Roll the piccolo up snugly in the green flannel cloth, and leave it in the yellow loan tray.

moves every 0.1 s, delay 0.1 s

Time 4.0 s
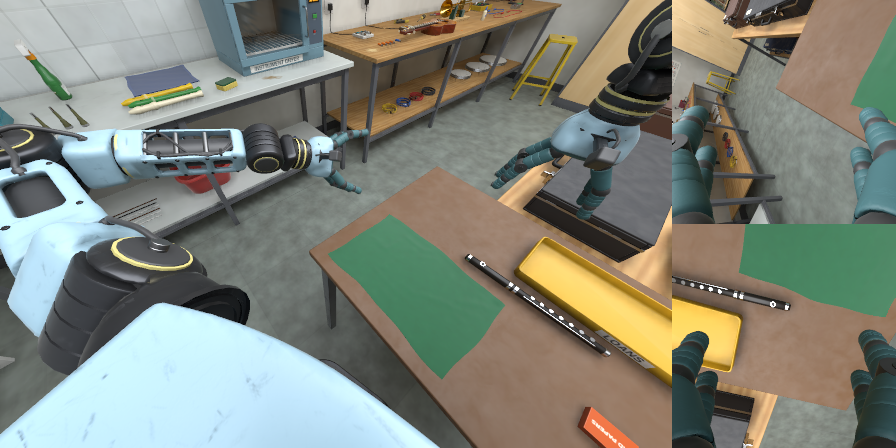C552 R592567324500600500417500555111t519434631i519566631m481566631r481434631e598526248 L513580362584536540487585449112t519566631i519434631m481434631r481566631e399545307

L490451463622543517500
L481458452628542519500
L479473440624544517500e485488470
L482493431609548514500e490496479
L487516427586552513500e494508492
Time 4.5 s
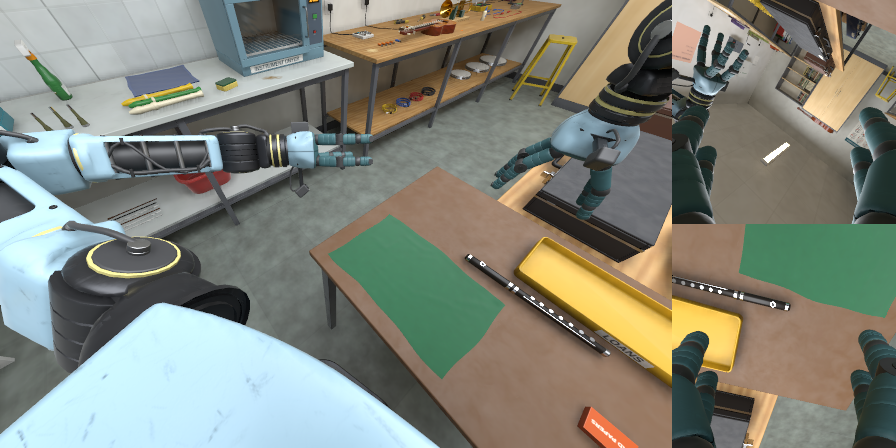C552 R592567324500600500417500555111t519434631i519566631m481566631r481434631e599526249 L510562346599508514484535592112t519566631i519434631m481434631r481566631e394540298

R500500499 L491537429561554515500e503517510
L492552437540552521500e510523524
L491562449526547529500e517525535
L488567465519540537500
L485567483518532542500
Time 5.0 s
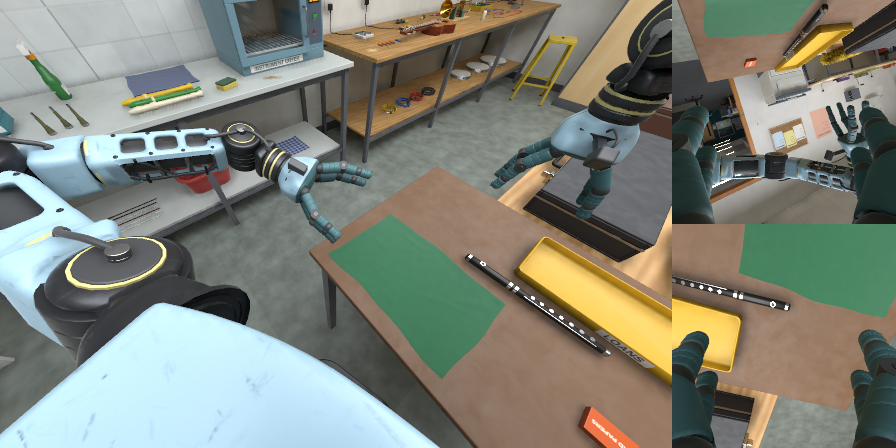C552 R592567324500600500417500555111t519434631i519566631m481566631r481434631e598526249 L506578320584538461550471581112t519566631i519434631m481434631r481566631e395545299

L483563500520523545500
Re499500501 L482554516523515544500e533512539
L483544528526508542500
L484533537527503538500
L486523541528499534500
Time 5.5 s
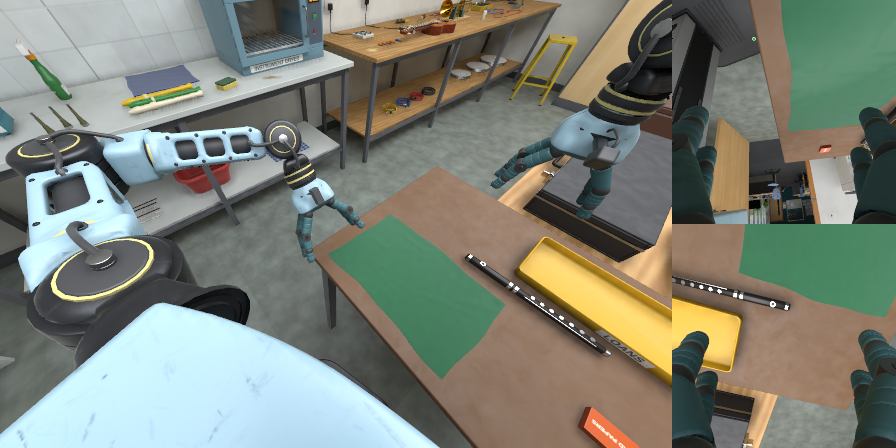C552 R592567324500600500417500555111t519434631i519566631m481566631r481434631e598526248 L498602322537584460581491558112t519566631i519434631m481434631r481566631e405551314

L489514541527496528500
L492507538525495523500e525496520
L495501533522494518500
L497498526518495513500
L499497518513496509500
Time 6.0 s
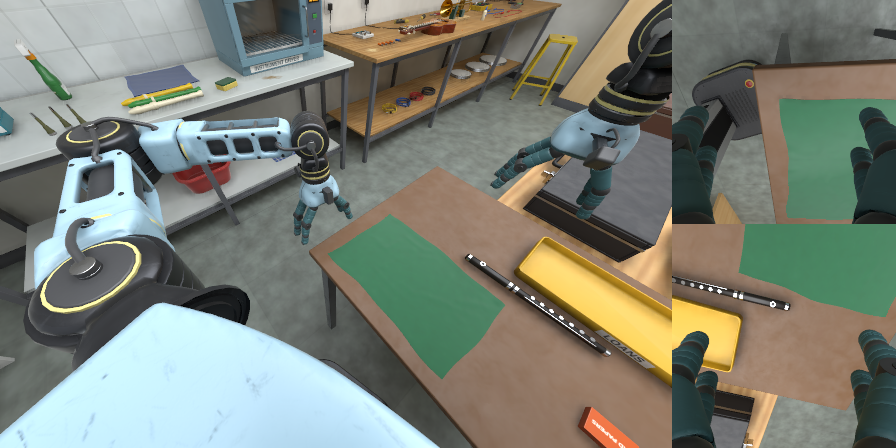C552 R592567324500600500417500555111t519434631i519566631m481566631r481434631e598526248 L493607338506599490580501560112t519566631i519434631m481434631r481566631e415551323

L500497510508498505500
hold
L500499501
hold
hold
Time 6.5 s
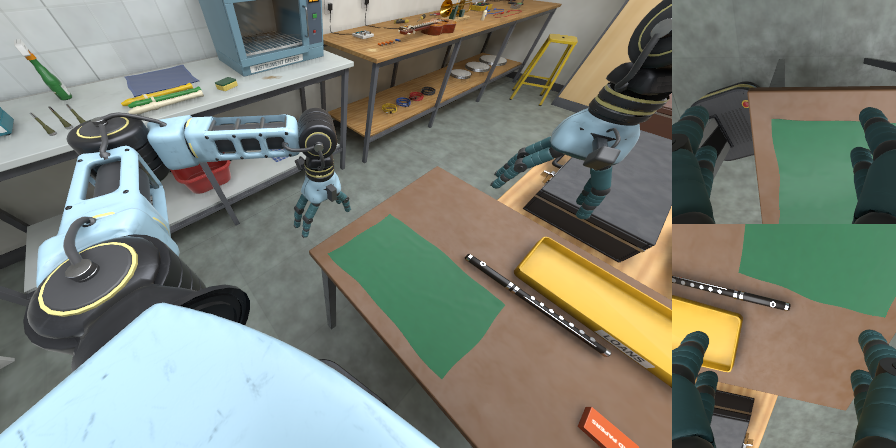C552 R592567324500600500417500555111t519434631i519566631m481566631r481434631e598526248 L492607342500600500579500562112t519566631i519434631m481434631r481566631e418550325

hold
hold
L500499498
L500498497
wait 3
R501501497500499500500t500501500i500499500m500499500r500501500 Lt500499500i500501500m500501500r500499500
R506509493500492500500t500512500i500488500m500488500r500512500 L501502499t500488500i500512500m500512500r500488500
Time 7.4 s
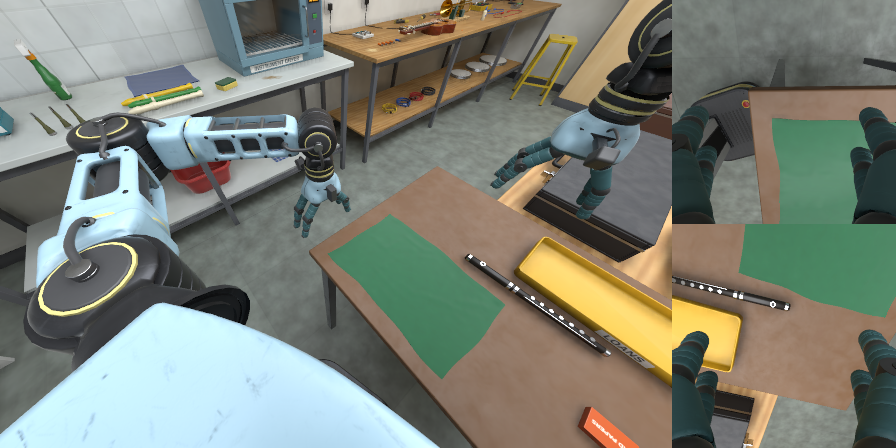C552 R592567324500600500417500555111t519434631i519566631m481566631r481434631e598526248 L492607342500600500579500562112t519566631i519434631m481434631r481566631e418550325

R511519488500484500500 L501504499
R515527485500477500500t500511500i500489500m500489500r500511500 L501505498t500489500i500511500m500511500r500489500
R517531482500474500500t500510499i500490499m500490499r500510499 L500505498t500489499i500511499m500511499r500489499
R518531482500473500500t500511500i500489500m500489500r500511500 L500505498t500489500i500511500m500511500r500489500
R518531481500473500500t500511500i500489500m500489500r500511500 L500506499t500489500i500511500m500511500r500489500
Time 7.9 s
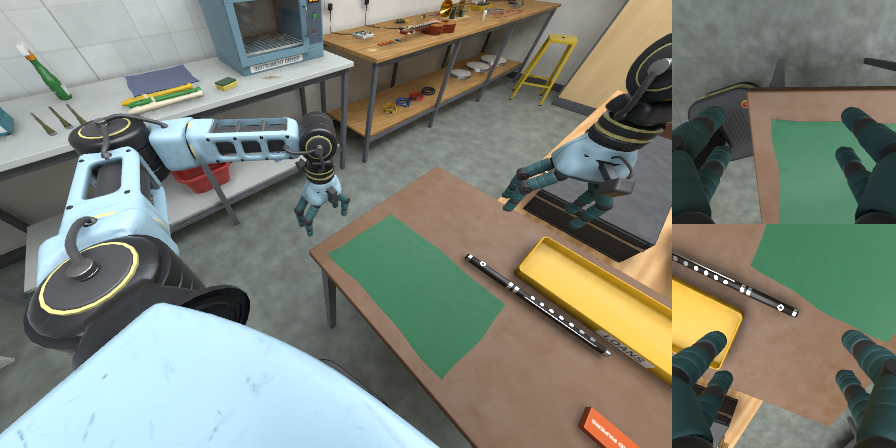C552 R596575320500600500406500534085t519450631i519551631m481551631r481449631e603529244 L492608342500600499579500562085t519550631i519449631m481449631r481551631e418550325

R518531482500473500500t500512500i500489500m500489500r500511500 L500506499t500488500i500512500m500512500r500488500
R518532482500473500500t500512500i500489500m500489500r500511500 L500506499t500488500i500512500m500512500r500489500
R518532482500472500500t500512500i500489500m500489500r500511500 L500506499t500488500i500512500m500512500r500489500
R518532481500472500500t500510500i500489500m500489500r500511500 L500506499t500488500i500512500m500512500r500488500
R518532482500472500500t500505500i500490500m500490500r500510500 L500506499t500495500i500511500m500511500r500488500
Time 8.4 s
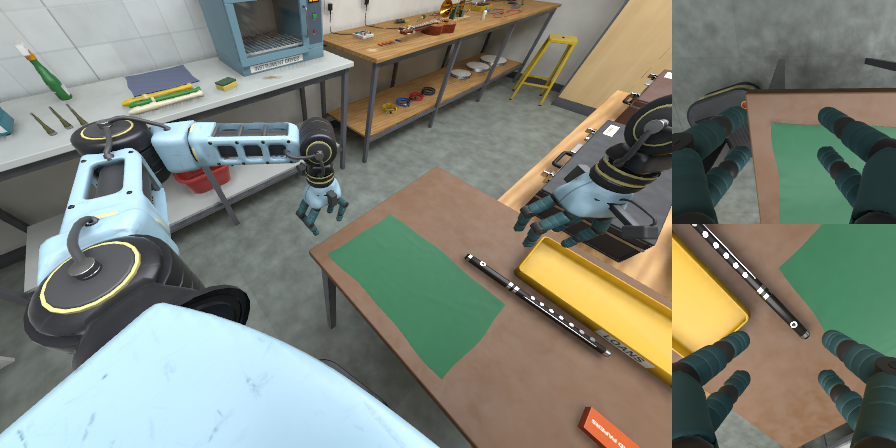C552 R603588313500600500400500497052t519468631i519536631m481536631r481464631e610535237 L492611342500600499578500562051t519532631i519465631m481465631r481535631e418551325

R517532482500473500500t500504500i500495500m500495500r500505500 L500505498t500495500i500505500m500505500r500495500
R517532482500473500500i500498499m500498499r500502499 L500505498t500497500i500505500m500505500r500495500
R517532482500473500500t500508498i500490497m500490497r500510497 L500505499t500491498i500511497m500511497r500489497
R518531482500473500500t500501500i500498500m500498500r500502500 L500506499t500499499i500502499m500502499r500498499
R517532482500473500500t500499500 L500506499t500501500r500499500
